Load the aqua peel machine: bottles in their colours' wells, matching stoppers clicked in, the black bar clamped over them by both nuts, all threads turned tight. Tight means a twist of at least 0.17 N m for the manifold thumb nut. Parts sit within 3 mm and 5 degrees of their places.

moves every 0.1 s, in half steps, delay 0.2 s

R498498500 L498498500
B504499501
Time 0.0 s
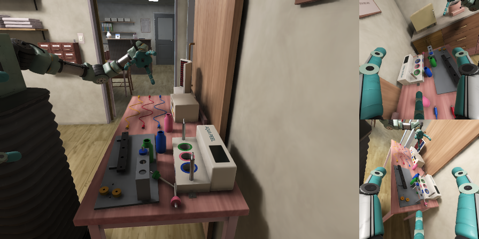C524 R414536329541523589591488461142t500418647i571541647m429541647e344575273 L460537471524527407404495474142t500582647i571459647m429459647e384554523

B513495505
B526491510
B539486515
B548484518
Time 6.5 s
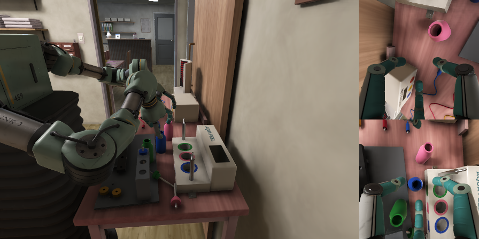C524 R481588421517587547591504459065t500459646i535520647m465520647e453558328 L485587470549587510448538424065t500541647i535480647m465480647e411557513

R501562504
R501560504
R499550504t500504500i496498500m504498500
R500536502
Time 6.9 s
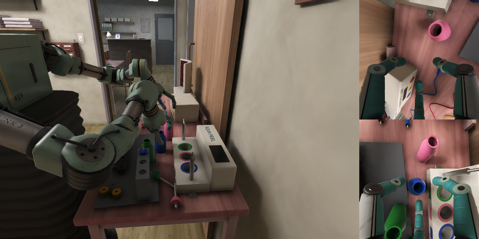C524 R481597422517587547591504459065t500459646i535520647m465520647e452561328 L485587470549587510448538424065t500541647i535480647m465480647e411557513

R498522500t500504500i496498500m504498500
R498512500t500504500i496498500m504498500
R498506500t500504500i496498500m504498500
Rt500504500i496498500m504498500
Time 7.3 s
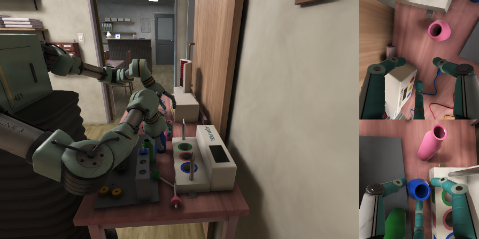C524 R481603423517587547591504459056t500464646i531518647m469518647e450564329 L485587470549587510448538424065t500541647i535480647m465480647e411557513

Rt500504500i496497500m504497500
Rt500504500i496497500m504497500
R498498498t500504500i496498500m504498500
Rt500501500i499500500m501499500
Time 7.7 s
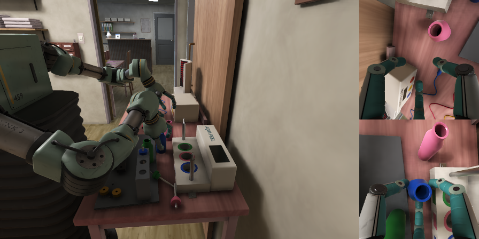C524 R482603423517587547591504459045t500469646i526515647m474515647e450564329 L485587470549587510448538424065t500541647i535480647m465480647e411557513

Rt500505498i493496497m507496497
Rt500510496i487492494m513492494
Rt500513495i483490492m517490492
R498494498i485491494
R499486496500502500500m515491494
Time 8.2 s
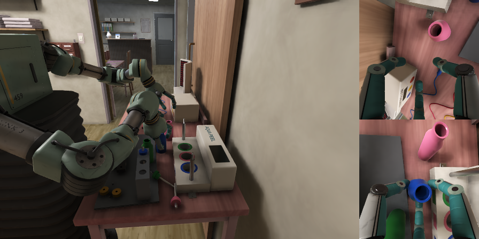C524 R482603423517587547591504459041t500470646i524514646m476514646e450564329 L485587470549587510448538424065t500541647i535480647m465480647e411557513

R505470487500510500500 L498496491
R516452473500520500500m513490494 L498496483500502498500
R529436451500534500500e519450469 L500496463500508498500
R544426432498548502500e524430456 L501496441500514500500
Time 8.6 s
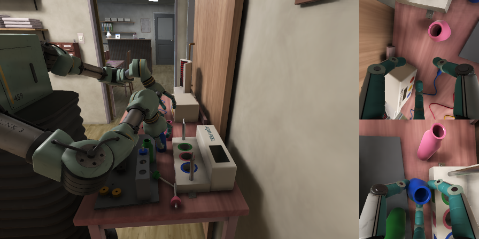C524 R483600421519587546589504455040t500470646i523514645m477514646e451562328 L485587470549587510448538424065t500541647i535480647m465480647e411557513

R554428416498560502500t500513496i488490495e526418450 L502494418500518500500
R563440403497566503500e522414448 L503494406500522500500
R568460397497568503500e512432447 L502496410500520500500
R572480391497568503500e506442448 L502496429500516500500
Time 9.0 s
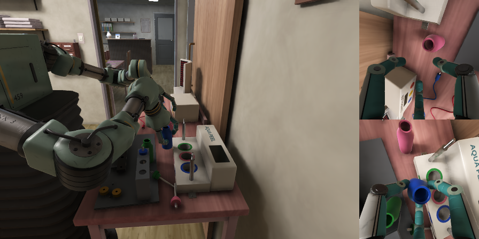C524 R491590409531587538572504431040t500470646i523514646m477514646e455551320 L485587459550587506442538428065t500541647i535480647m465480647e416558508

R571500393497566503500e501456457 L500496455500510500500
R568510398498562502500e500462463 L499496477
R556514416498552502500i489489494m512490494e500468473
R541510437498540500500e502472484
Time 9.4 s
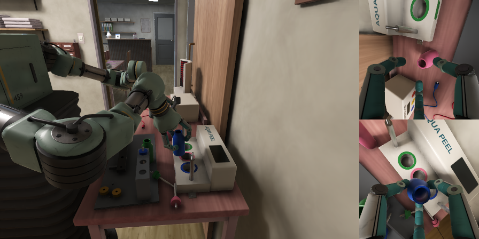C524 R503589392540589523543505410040t500470646i523514646m477514646e455542312 L486587450550587502436538433065t500541647i535480647m465480647e420559504

R525508461498526500500e503478495
R513502480
hold
hold
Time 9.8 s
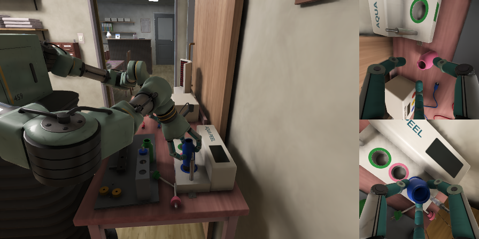C524 R509591384543589515525504403040t500469646i523513645m477513645e456538310 L486587449550587502436538433065t500541647i535480647m465480647e421560503

Ri489490495m511490495
hold
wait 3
R496496501
Rt500514495i490489495m511490495
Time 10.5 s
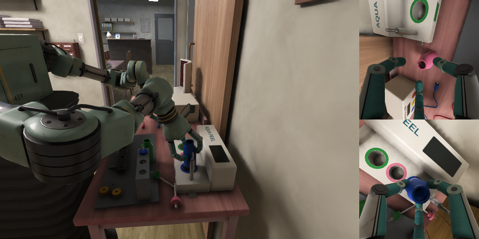C524 R509591384544589514525503403040t500469646i523513645m477513645e456538310 L486587449550587502436538433065t500541647i535480647m465480647e421560503

hold
hold
R498500498500500502500
R498502498499500504500
R499508496498500508500i490490495m510489495
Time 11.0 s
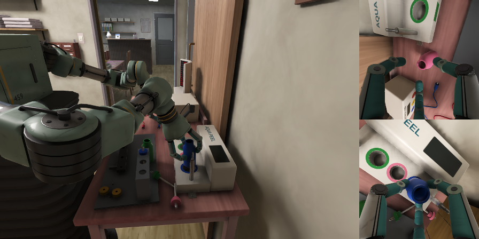C524 R509590384543589514525503403040t500469646i523512645m477513646e456538310 L486587449550587502436538433065t500541647i535480647m465480647e421560503

R498512498498500508500
R499520496498500508500
R498528498
R498532498
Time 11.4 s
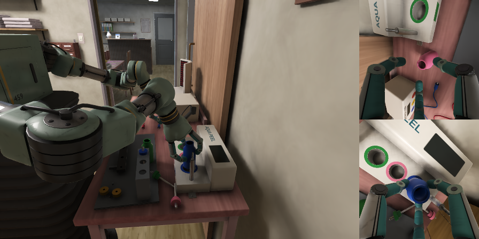C524 R509593383540591514525503403040t500469646i523512645m477512646e456538311 L486587449550587502436538433065t500541647i535480647m465480647e421560503

R497532497
R497526497
R496520499i491489496m509490496
hold
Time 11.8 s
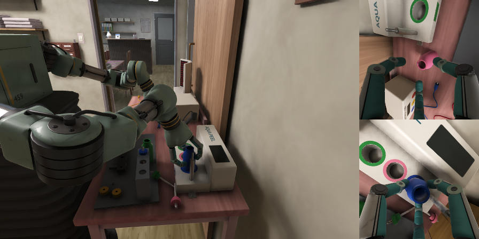C524 R509598383539591513525503403040t500469646i523512645m477512646e456541312 L486587449550587502436538433065t500541647i535480647m465480647e421560503

hold
R498498500
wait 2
Rt500508498i495495498m505495498 L498502498
Rt500501500i499500500m501500500 L500512498
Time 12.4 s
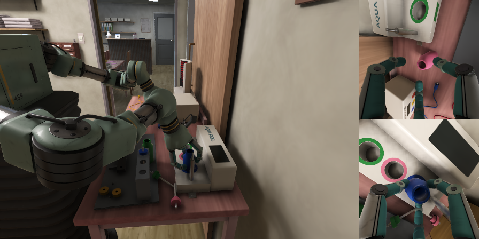C524 R509600383539591513525503403040t500469646i524512646m477512646e455542312 L486587449550587502436538433065t500541647i535480647m465480647e421560503

R498494500t500499500i501501500m499501500 L502526498
R498492498t500497500i502501500m497501500 L502540498
R497486497t500497500i503501500m497501500 L504554499
R497476497t500495500i507504500m493504500 L504564499
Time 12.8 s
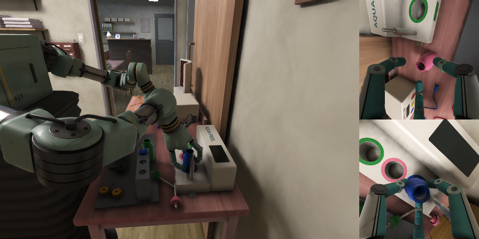C524 R509600383539591513525503403045t500466647i525514646m475514646e455542312 L486590449550587502436538433065t500541647i535480647m465480647e420562503

R495460497t500497500 L504560499
R493440496t500506500i495498500m505498500 L504550499t500496500i496502500m504502500e481540483
R487420485t500513500i490495500m510495500 L502534498t500495500i495502500
R479404473t500513500i490495500m511494500 L500522498t500495500i495502500m504503500
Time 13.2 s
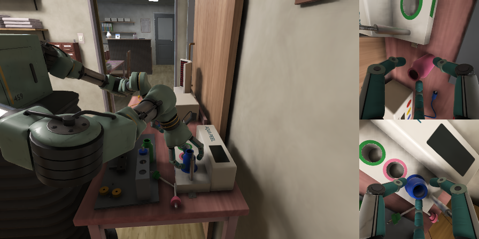C524 R509595383539591513525503403053t500464647i529516646m470517647e456539311 L487600449550587502436538433064t500540647i535480647m465480647e416568501

R474398453502502500500t500504499i498499499m502499499 L498512500t500495500i495503500m504503500
R467400437504504499500t500505498i493496498m507496498 L498506498t500495500i496503500m504503500
R461410419509508498500t500504500i497499500m503498500 Lt500495500i496503500m505502500
R456422406513512497500i497499501e455480400 Lt500495500i495503500m505502500
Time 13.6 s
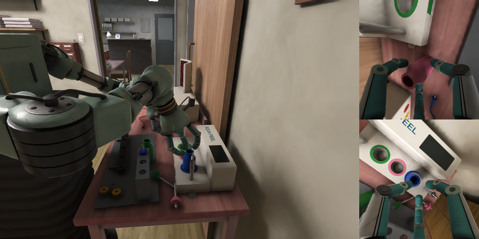C524 R505580377539591514524504403032t500475646i521512646m480512646e455529304 L488603449550587502436538433051t500534647i528484647m470483647e415571500

R453442397518516494500t500499501i501501501m499501501 Lt500495500m505502500
R450460392520520494500t500505498i493496497m507496497 L498498500t500499500i499500500m501501500
R447478388522522493500t500501500i500499500m500501500 L498498500t500495498i493504497m507505497
R446490383524522493500t500505498i495497498m505497498 Lt500490496i486508494m513508494
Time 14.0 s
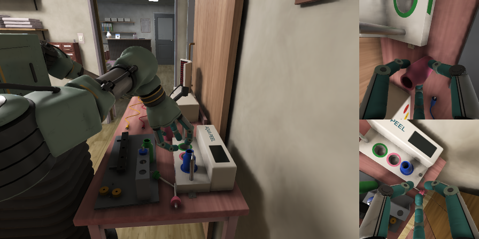C524 R499569362543588518517512402024t500479646i517510646m483510646e446527287 L488604449550587502436538433044t500530647i526485647m473484647e415571500

R447496388522522493500t500508497i491495496m509495496 Lt500486495i482510492m517510492
R453500399520518494500t500499501i502501501m498501501 Lt500487495i484509493
R462498422515514495500
R473498445511510496500 Li485508494
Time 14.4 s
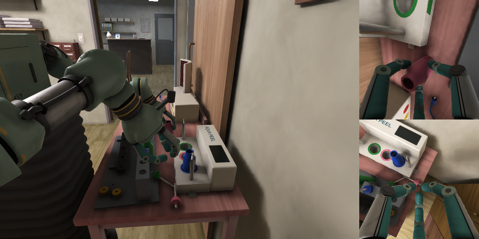C524 R491568344549584524506524403011t500485644i511506643m489506643e430530269 L488604449550587502436538433040t500528646i524487646m475485646e415571500

R484498470 Li485507494m516510493
hold
hold
hold
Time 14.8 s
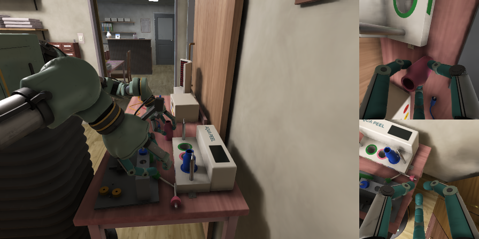C524 R488568337552582525502529404023t500480647i517510646m483510646e422531262 L488604449550587502436538433040t500528646i524487646m475485646e415571500

hold
hold
L498498502
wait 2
L498490502
L498480498500502500500
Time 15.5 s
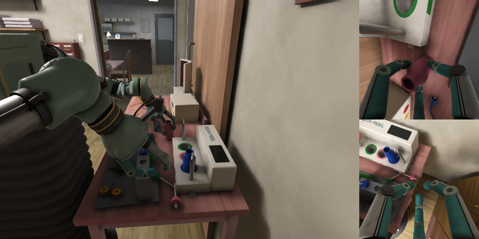C524 R488568337552582525502528404023t500480647i517510646m483510646e422531262 L488604449550587502436538433040t500528646i524487646m475485646e415571500

L502458490500504500500
L507436479500506500500i486506495m515512494
L512410464500510500500
L517390453502514502500
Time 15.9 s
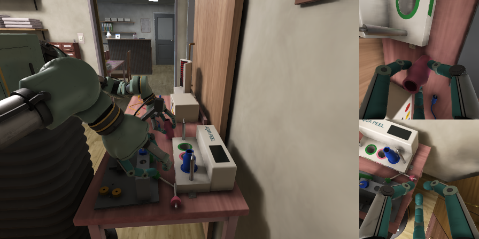C524 R488568337552582525502528404023t500480647i517510646m483510646e422531262 L488599448550587501435538434039t500528646i523487645m475485646e417569500

L521378443502518502500
L524374438501520504500i488507495m517511492
L525386434499520504500
L526404428499518504500
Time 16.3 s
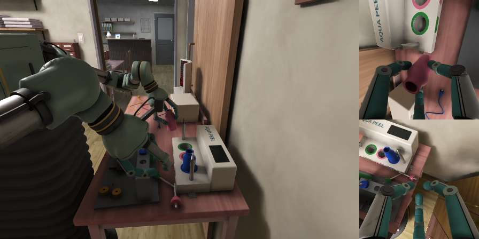C524 R488568337552582525502528404023t500480647i517510646m483510646e422531262 L492582440549587498429538440039t500528646i522487645m474486646e428557496

L531432417500518502500e561458430
L536460406500518502500e557482412
L539498398500518502500
L539532398500518502500
